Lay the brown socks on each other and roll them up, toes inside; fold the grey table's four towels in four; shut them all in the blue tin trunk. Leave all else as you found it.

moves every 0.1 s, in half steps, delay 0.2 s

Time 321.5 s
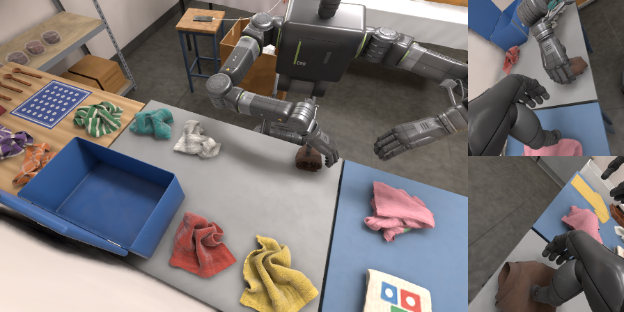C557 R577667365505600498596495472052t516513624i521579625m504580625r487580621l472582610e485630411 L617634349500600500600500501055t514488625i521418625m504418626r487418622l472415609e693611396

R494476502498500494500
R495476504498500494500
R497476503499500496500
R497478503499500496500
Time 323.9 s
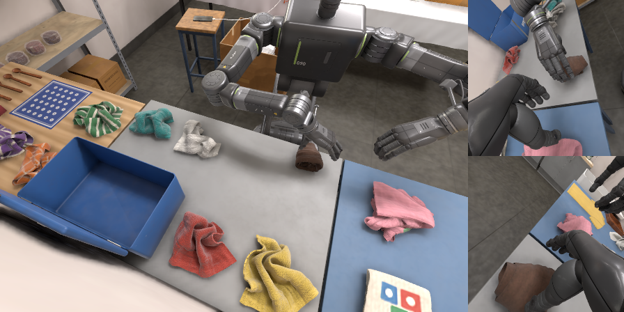C557 R573660367507600499597493476096t515488623i521604625m504606625r487607622l472601604e482628413 L617634349500600500600500501055t514488625i521418625m504418626r487418622l472415609e693611396

R491502508502496506500
R491502508502496506500
R492500509501496504500
R489500509501498504500
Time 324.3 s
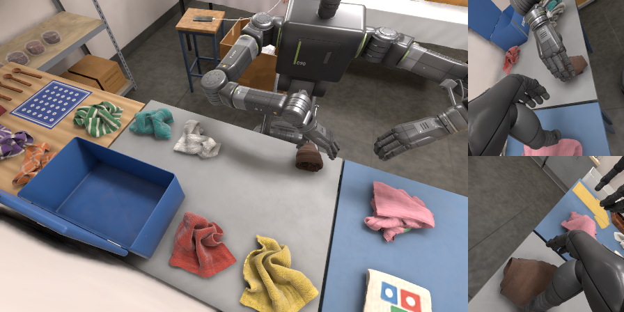C557 R571661368503600499598497479096t515487623i521604625m504606625r487607622l472602604e482628412 L616634349500600500600500501055t514488625i521418625m504418626r487418622l472415609e693611396

R491502508501498504500
R492504507
R495508504
R497510503e499498498
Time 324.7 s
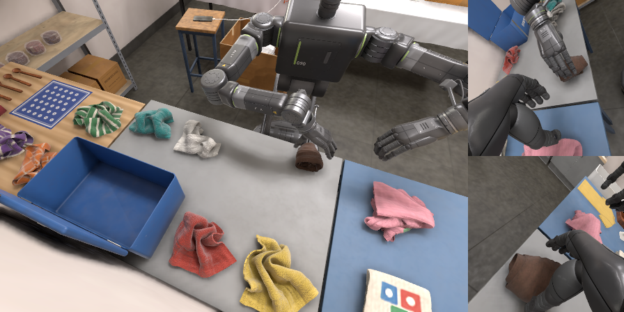C557 R570662369500600500598500480096t515487623i521604625m504606625r487607622l472602604e482627413 L616634349500600500600500501055t514488625i521418625m504418626r487418622l472415609e693611396

R500510503e500498500
R500508503
R498508501
R497512503
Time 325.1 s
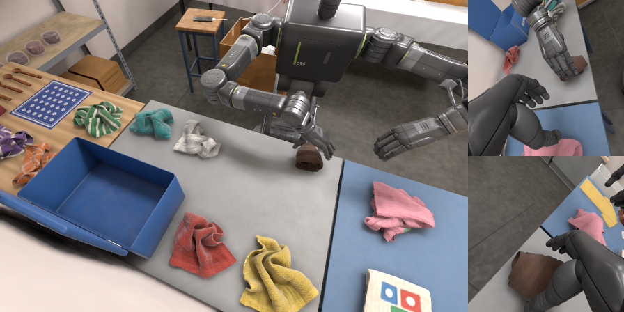C557 R570664370500600501598501481096t515487623i521604625m504606625r487607622l472602604e481627413 L616634349500600500600500501055t514488625i521418625m504418626r487418622l472415609e693611396

R497514503
R500516503
R500516503
R498516501
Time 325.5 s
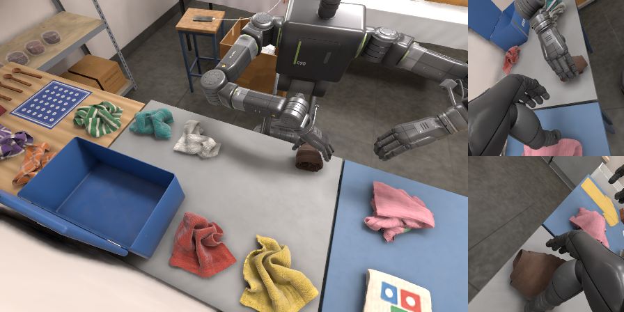C557 R569666370500600500598500480096t515487623i521604625m504606625r487607622l472602603e481629413 L617634349500600500600500501055t514488625i521418625m504418626r487418622l472415609e693611396

R498518501
R498518501
R498516504l500502499
R500514503
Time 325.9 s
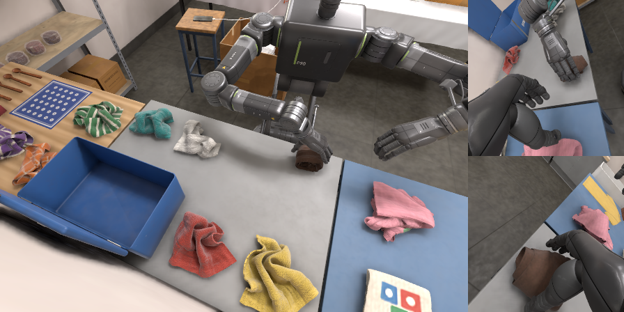C557 R569670370500600500598500480096t515487623i521604625m504606625r487607622l472602603e481631414 L617634349500600500600500501055t514488625i521418625m504418626r487418622l472415609e693611396

R498510501
R498506501
hold
hold
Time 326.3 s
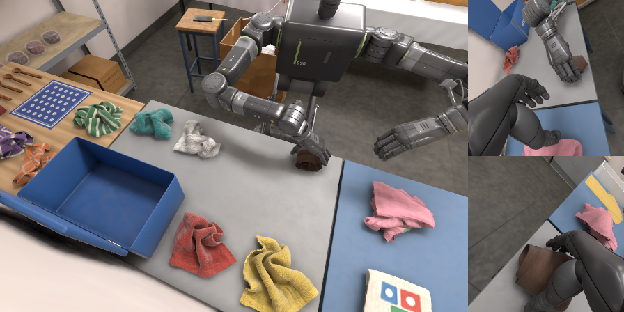C557 R569674370500600500598500481096t515487623i521604625m504606625r487607622l472604602e481633414 L616634349500600500600500501055t514488625i521418625m504418626r487418622l472415609e693611396

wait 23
R498504501t500502501i500499500m500498500r500498500l500499501
R498508501t500505502i500497501m500497500l500498501
R500508503t500508502i500499500m500499500r500494500l500496502
Rt500511502i500499500r500495500
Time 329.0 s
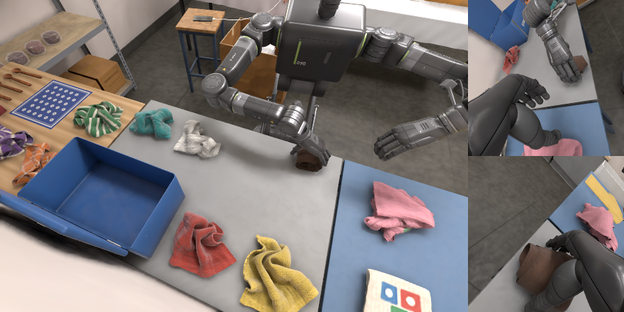C557 R569674370500600500598500480096t515488623i521603625m504606625r487606622l472604603e481633415 L617634349500600500600500501055t514488625i521418625m504418626r487418622l472415609e693611396

Rt500501500i500503499m500499500r500497500l500499500
Rt500502501i500503499m500498500r500498500l500498501
Rt500503501i500503499m500497500
Rr500498500
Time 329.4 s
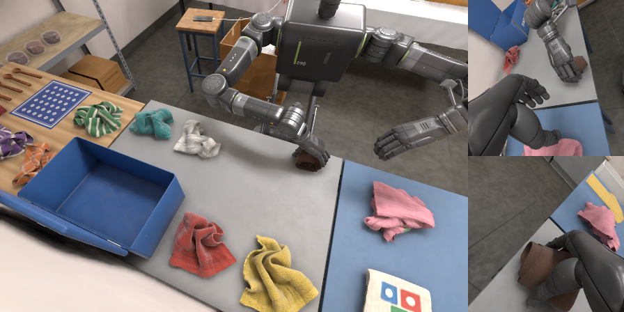C557 R569676370500600500598500480089t515497625i521597627m504604625r487600622l472600604e481634415 L616634349500600500600500501055t514488625i521418625m504418626r487418622l472415609e693611396

hold
Rt500501500i500502499m500499500
Rt500501500r500499500l500499501
hold
Rm500499500r500499500
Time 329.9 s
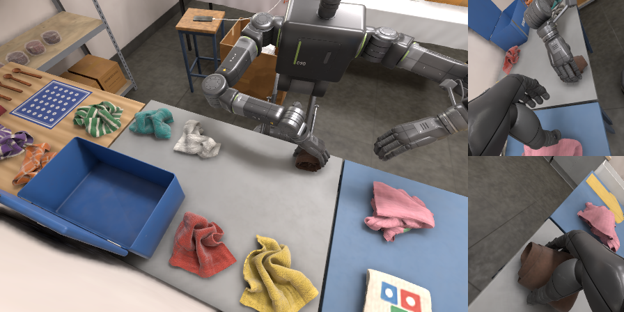C557 R570676370500600500598500481084t515500626i521596627m504601625r488598622l472598605e481634415 L617634349500600500600500501055t514488625i521418625m504418626r487418622l472415609e693611396

Rt500501500
hold
Ri500504499
Rm500499500r500499500
Ri500503499
R498496501
hold
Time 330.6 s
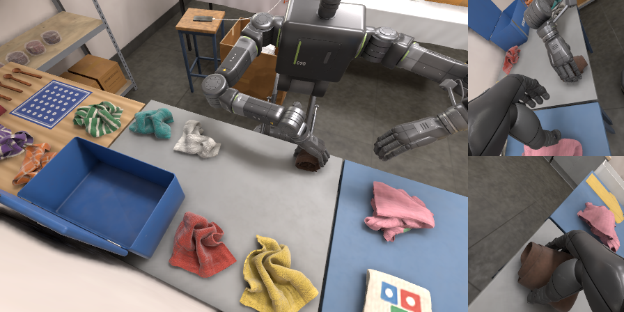C557 R569676370500600500598500480081t515502626i520596627m504599625r488597622l472597606e481634415 L617634349500600500600500501055t514488625i521418625m504418626r487418622l472415609e693611396

hold
hold
R498496504
hold
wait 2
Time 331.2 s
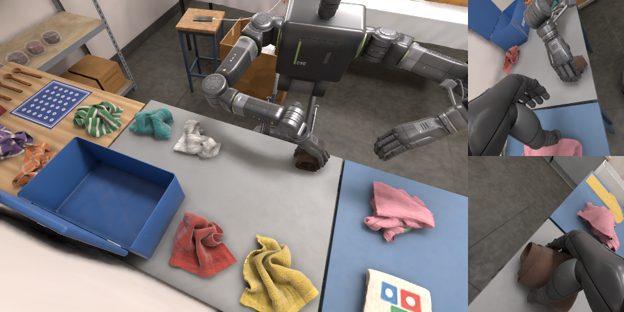C557 R569675370500600500598500481080t515502626i520593628m504599625r488596622l472597606e481634415 L617634349500600500600500501055t514488625i521418625m504418626r487418622l472415609e693611396

hold
R498496501
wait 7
Rt500501500
Rt500506500i500501499m500498500
Rt500508501i501500500l500499500
Rt500507500m500497500r500499500
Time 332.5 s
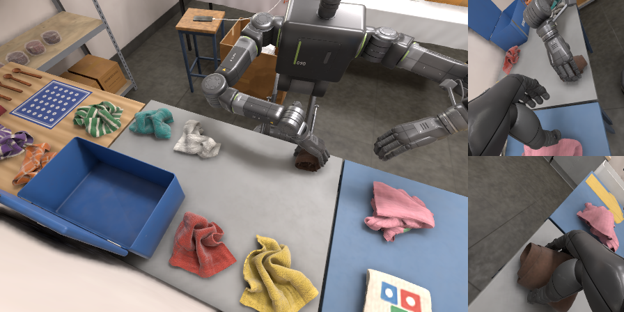C557 R569675370500600500598500480077t516504626i520593628m504599625r488596622l472597606e481633415 L617634349500600500600500501055t514488625i521418625m504418626r487418622l472415609e693611396

Rt500505500i500501499l500499500
Rr500499500
Rt500502500i500501499m500498501r500498500l500499501
Rt500502499i500502498m500498500
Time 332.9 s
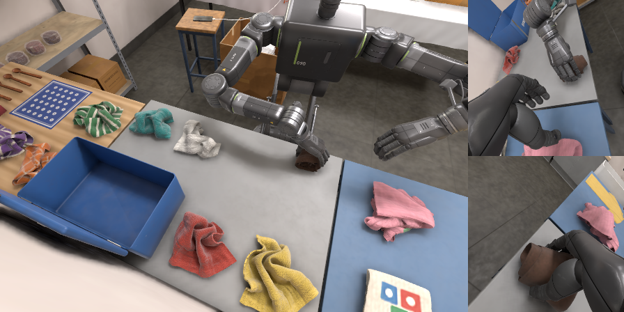C557 R569675370500600500598500480066t516511626i520589628m504596625r488596622l472596606e481633415 L616634349500600500600500501055t514488625i521418625m504418626r487418622l472415609e693611396

Rr500498500
Rt500502499i500501498m500498499r500498500l501498501
Rt500505499i500497499m500495500r500495500l501495502
Rt500507499i500494499m500494500r500493500l500494502
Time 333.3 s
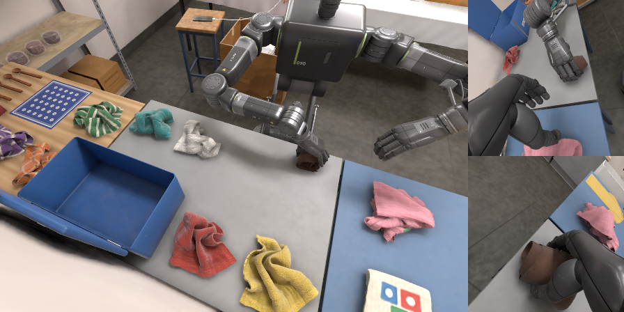C557 R569675370500600500598500480064t516513625i520590627m504593625r488593622l472595607e481633415 L617634349500600500600500501055t514488625i521418625m504418626r487418622l472415609e693611396

Rt500508499i500493499m500493500r500492500l500493501
Rt500508498i500492499m500492499r500491500l500492500
Rt500509498i500491499m500491499r500491500l500492500
Rt500509498i500492499m500491500r500492500l500492500
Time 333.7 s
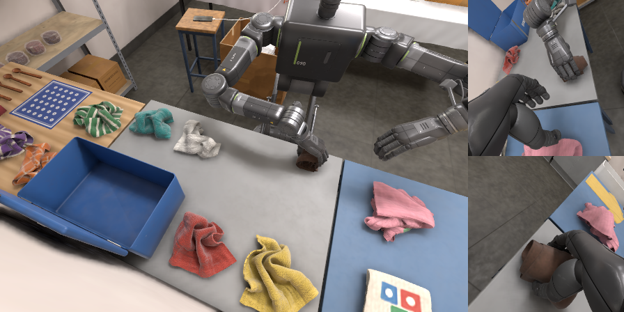C557 R569675370500600500598500480049t516520624i520583626m504586625r488585622l473586609e481633415 L617634349500600500600500501055t514488625i521418625m504418626r487418622l472415609e693611396

Rt500507499i500493499m500493500r500493500l500493500
Rt500506499i500494500m500494500r500494500l500494500
Rt500506499i500494500m500495500r500494500l500495500
Rt500506499i500495500m500495500r500495500l500495500
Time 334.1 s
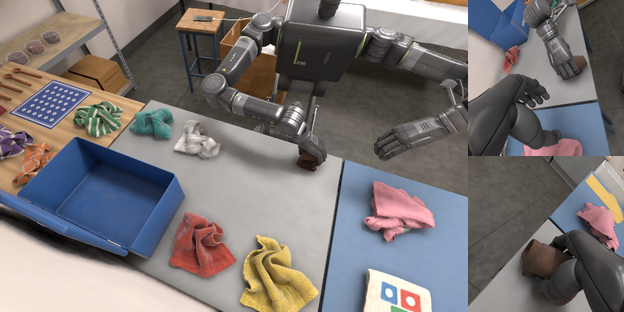C557 R569675370500600500598500480029t516530622i520572625m504575624r488574622l472575609e481633415 L617634349500600500600500501055t514488625i521418625m504418626r487418622l472415609e693611396

Rt500506499i500495499m500495500r500495500l500495500
R498496501t500506499i500495499m500496500r500496500l500496500
R498494501m500497499r500496500l500497500
R500492503t500502500m500498500r500496500l500497500
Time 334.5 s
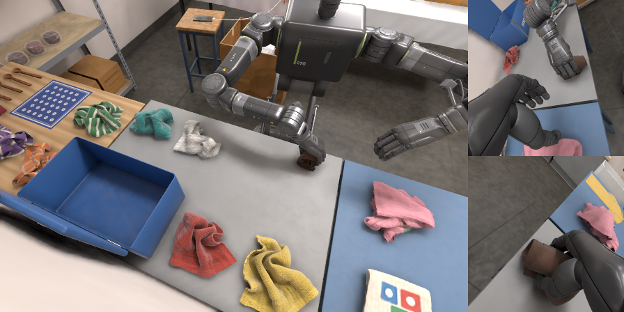C557 R569675370500600500598500480020t516534622i520568624m504569625r488569622l472570609e481633415 L617634349500600500600500501055t514488625i521418625m504418626r487418622l472415609e693611396

R500488503t500499500i500498500
R500484503t500498501i500499501l500498500
R498482501t500498501i501500501r500498500
R498480501t500498501l500499500
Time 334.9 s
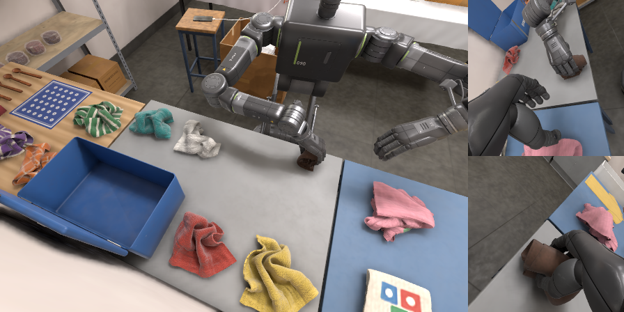C557 R569673370500600500598500481020t516532623i520567625m504567625r488565622l472566609e481632414 L616634349500600500600500501055t514488625i521418625m504418626r487418622l472415609e693611396

R497478500r500498500l500498500
R496474498500502500500
R495468497500506500500
R492464494500508500500t499500500
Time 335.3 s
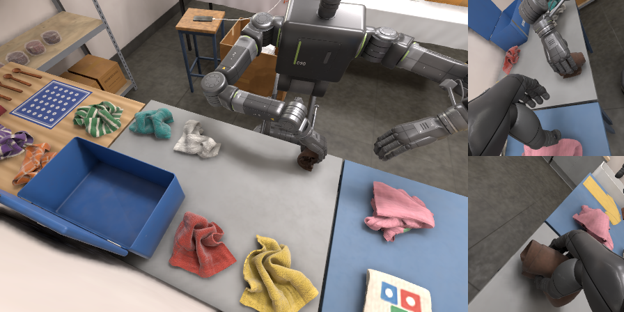C557 R569669369500600500598500480023t516529624i521567625m504567625r488563622l472564609e481631414 L616634349500600500600500501055t514488625i521418625m504418626r487418622l472415609e693611396

R491462492500508500500
R491460492500508500500m500500501
R491460492500510500500e496472495
R491460492498510501500r500499500
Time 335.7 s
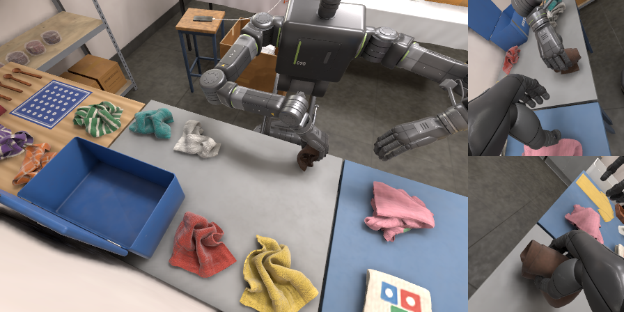C557 R568663368500600501597500475023t515529624i521567625m504567625r488563622l472564609e481628414 L616634349500600500600500501055t514488625i521418625m504418626r487418622l472415609e693611396

R492464494498508501500m500499500
R493470495500506500500
R495480497500504500500
R496486498500504500500
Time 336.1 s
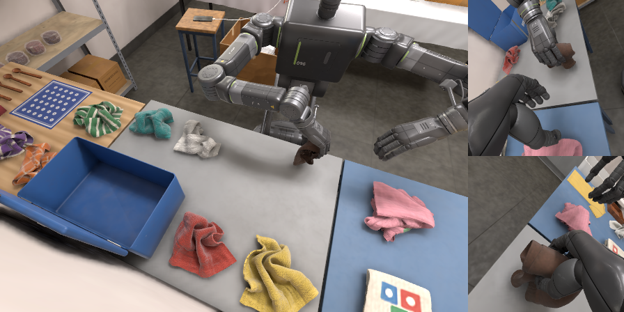C557 R566656366499600500595501469023t515529624i521567625m504567625r488562622l472564609e480623413 L616634349500600500600500501055t514488625i521418625m504418626r487418622l472415609e693611396

hold
hold
hold
hold
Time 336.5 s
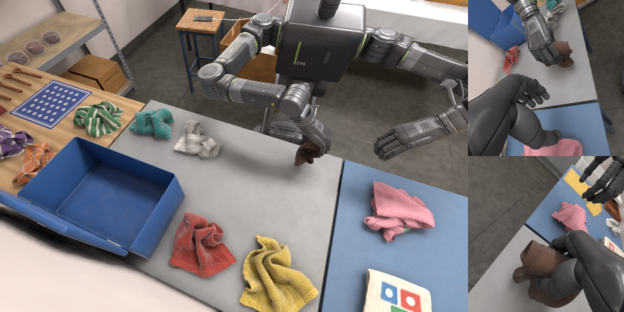C557 R566653365499600500594501467023t515529624i521567625m504567625r488562622l472564609e480621413 L617634349500600500600500501055t514488625i521418625m504418626r487418622l472415609e693611396

hold
hold
hold
hold
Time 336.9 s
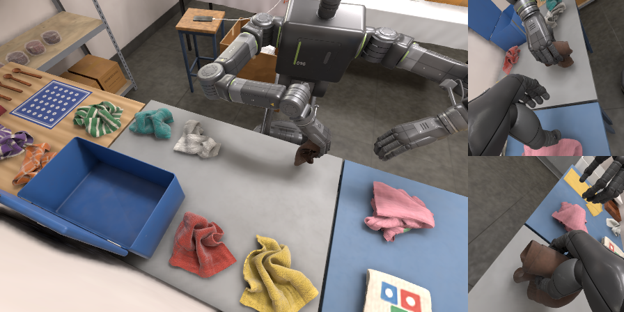C557 R566654365499600500594501467023t515529624i521567625m504567625r488562622l472564609e480621413 L617634349500600500600500501055t514488625i521418625m504418626r487418622l472415609e693611396

hold
hold
hold
hold
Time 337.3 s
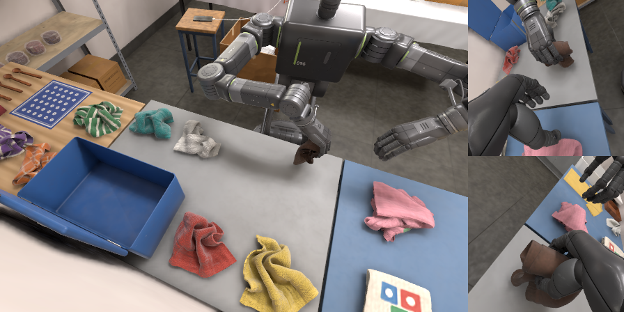C557 R566654365499600500594501467023t515529624i521567625m504567625r488562622l472564609e480621413 L617634349500600500600500501055t514488625i521418625m504418626r487418622l472415609e693611396

hold
hold
L500496503
R498486504e507506502 L498486504e496502498
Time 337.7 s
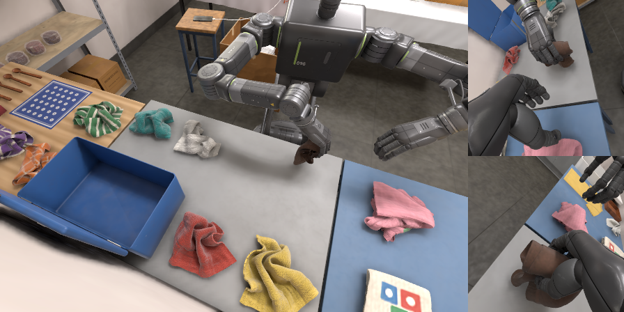C557 R566654365499600500594501467023t515529624i521567625m504567625r488562622l472564609e480621413 L617634349500600500600500501055t514488625i521418625m504418626r487418622l472415609e693611396

R500468506e515508505 L500468506e489502496
R501450504497500500500e522498510 L500452506497500500500e482498494
R500442503e525486510 L500442506e478492495
R500444503e525480510 L498444504e476484494
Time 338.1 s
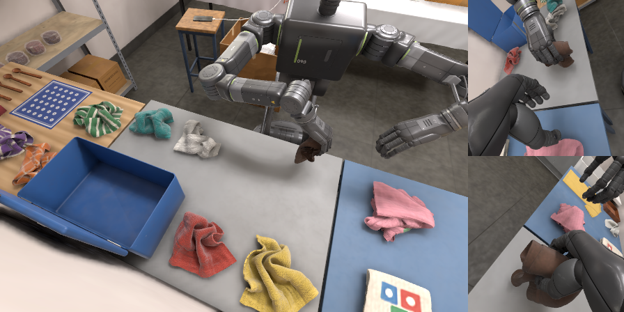C557 R566649365499600500594501467023t515529624i521567625m504567625r488562622l472564609e481622413 L617629349500600499600500501055t514488625i521418625m504418626r487418622l472415609e692611396

R498454501e522478510 L498452501e478480495
R497458500e520476511 L497458500e479480497
R497458500e522476510 L497458500502500499500e477480498
R498464501e522480513 L498464501e479482500
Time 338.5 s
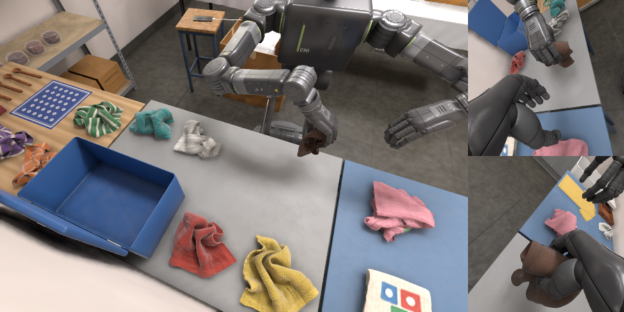C557 R566638365499600500594501467023t515529624i521567625m504567625r488562622l472564609e486617416 L617618349500600499600500502055t514488625i521418625m504418626r487418622l472415609e687607395

R500480503502500499500e520494511 L498480501e480494501
R498494501e515504505 L497494500500500500500e486506499
Re507508499 Le492510497
hold
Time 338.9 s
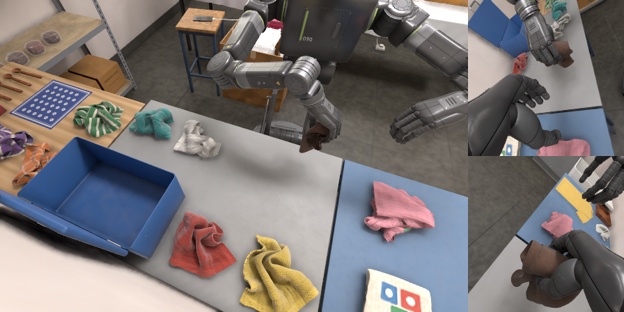C557 R566633365500600500595500467023t515529624i521567625m504567625r488562622l472564609e489614418 L617613349500600499600500502055t514488625i521418625m504418626r487418622l472415609e684605395

hold
hold
hold
B501497500
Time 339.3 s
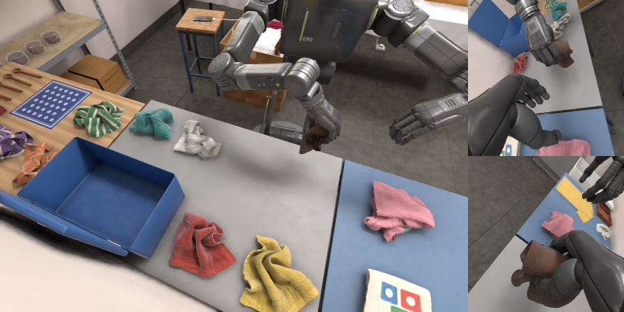C557 R566634365500600500594501467023t515529624i521567625m504567625r488562622l472564609e490616418 L616614349500600500600500502055t514488625i521418625m504418626r487418622l472415609e683606395

B505490500
R496498501500500500500 B510479500
B515469500
B519460500
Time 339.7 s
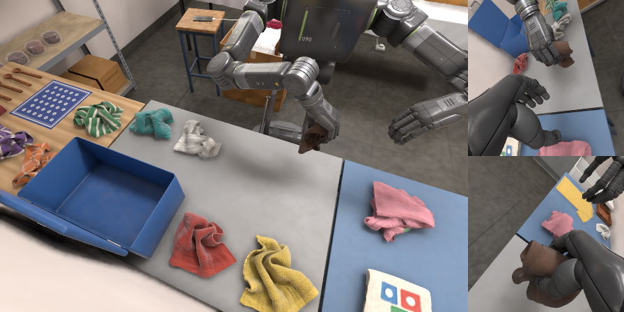C557 R564633365499600500595501467023t515529624i521567625m504567625r488562622l472564609e488616418 L615614348499600499600501502055t514488625i521418625m504418626r487418622l472415609e681606394

B523453500
R500498503 B526447500
B528443500
B528442500
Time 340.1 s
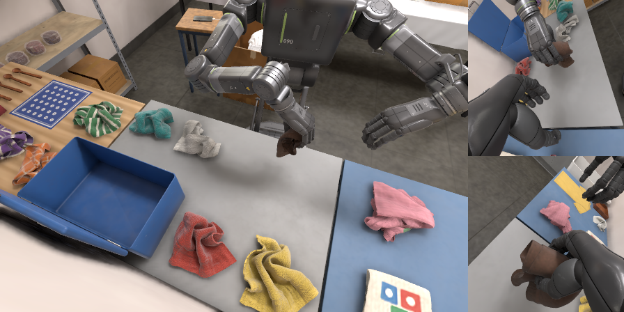C557 R543634360499600500594501467023t515529624i521567625m504567625r488562622l472564609e470616414 L593614344500600499600500501055t514488625i521418625m504418626r487418622l472415609e663606390

B528442499
B527443499
B526446500
B524452500
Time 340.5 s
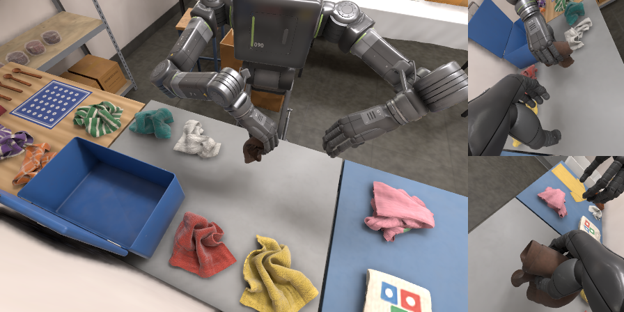C557 R515634355499600500594501467023t515529624i521567625m504567625r488562622l472564609e443616409 L565614338500600500600500501055t514488625i521418625m504418626r487418622l472415609e636606385

L503498503 B520459500
B516467500
B511476500
B506486500
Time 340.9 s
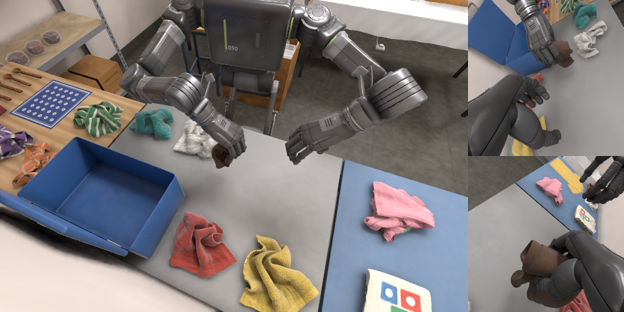C557 R491634350500600500594500467023t515529624i521567625m504567625r488562622l472564609e416616403 L541614333500600500600500501055t514488625i521418625m504418626r487418622l472415609e609606379

hold
hold
hold
hold
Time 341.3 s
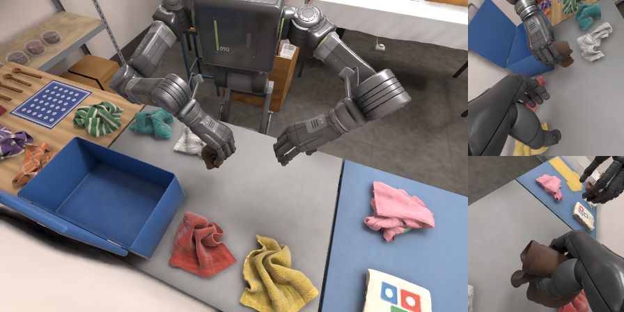C557 R487634349500600500594501467023t515529624i521567625m504567625r488562622l472564609e412616402 L538613333500600499600500501055t514488625i521418625m504418626r487418622l472415609e605606379

hold
hold
hold
hold
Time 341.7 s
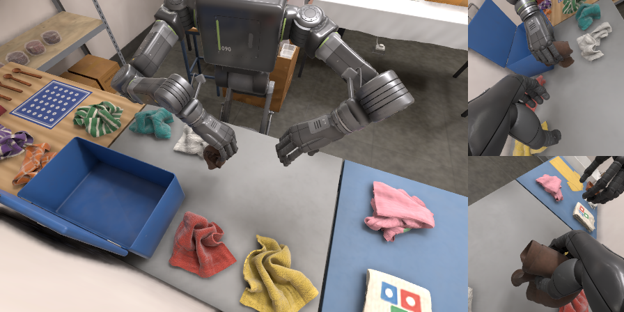C557 R488634349499600500594501467023t515529624i521567625m504567625r488562622l472564609e412616402 L538614333500600500600500501055t514488625i521418625m504418626r487418622l472415609e605606379

hold
hold
hold
hold
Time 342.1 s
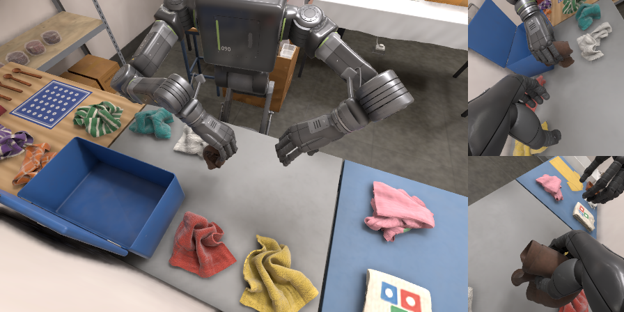C557 R488634349499600500594501467023t515529624i521567625m504567625r488562622l472564609e412616402 L539614333500600500600500501055t514488625i521418625m504418626r487418622l472415609e605606379

R493492498499502498500
R486482493t500499500m500501500r500502500l500503500
R475468487498504494500t500497500i500501500r500505500l500506500
R467460481496506493500t500497500m500502500r500506500l501506500
R462454477495508491500t500498500
R459448474495510491500t500499500
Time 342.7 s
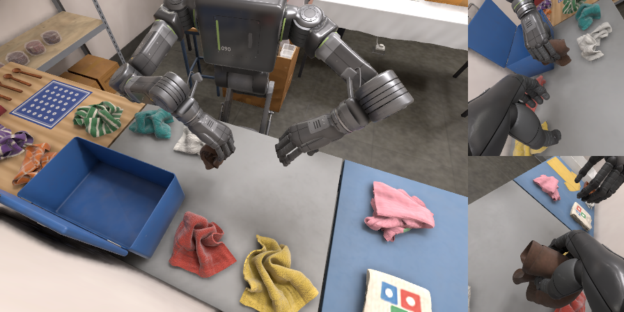C557 R485630347502600499594498465027t515526624i521568626m504568625r488566622l472568609e410614403 L538614333500600500600500501055t514488625i521418625m504418626r487418622l472415609e605606379

R458446473497510490500
R457444474497510490500
R457446474494508490500
R457448474494508490500
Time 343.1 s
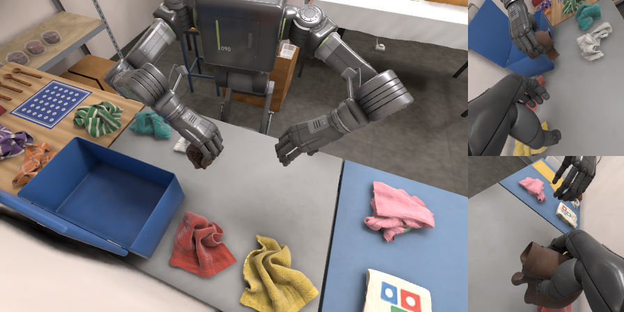C557 R477620341508600496591491459029t515525624i521569626m504569626r488569622l473571609e407610403 L538614333500600500600500501055t514488625i521418625m504418626r487418622l472415609e605606379

R454456474495508491500t500501500
R448466473496508493500
R444480475496506493500
R437490475496504493500
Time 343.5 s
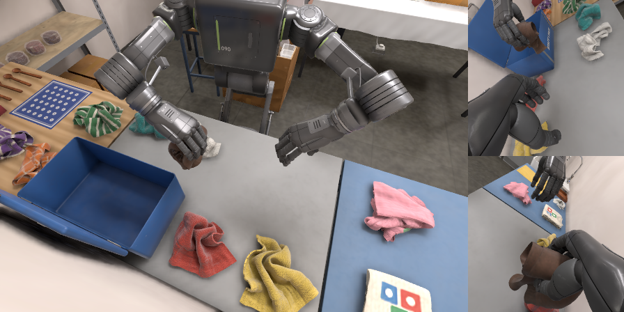C557 R470611336514599493588484455029t515525624i521569626m504569626r488569622l473571609e405607404 L538614333500600500600500501055t514488625i521418625m504418626r487418622l472415609e605606379

R434498475495504494500
R431502475496504495500
R434502475498502494500
R434500475498502494500
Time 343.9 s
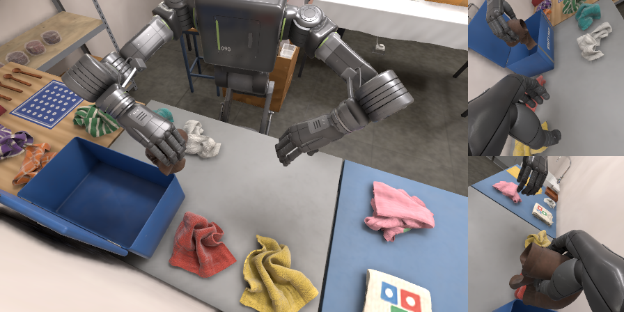C557 R458609330519598489585479452029t515525624i521569626m504569626r488569622l473571609e403606405 L538614333500600500600500501055t514488625i521418625m504418626r487418622l472415609e605606379

R434500475495502494500
R431502475496502495500
R431502475496504495500
R432502474496504495500
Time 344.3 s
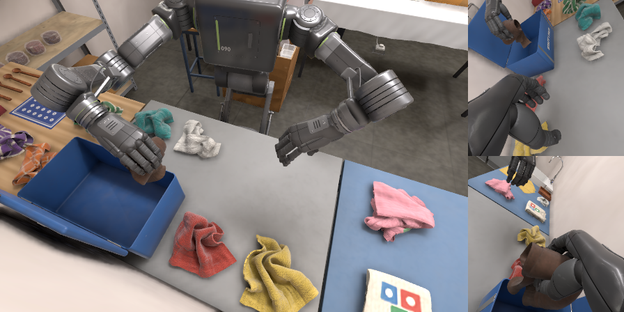C557 R443610323523596487583473452029t515525624i521569626m504569626r488569622l473571609e401605406 L538614333500600500600500501055t514488625i521418625m504418626r487418622l472415609e605606379

R434502475495504494500
R435502477495502494500
R441504477496502495500
R449510481497502497500
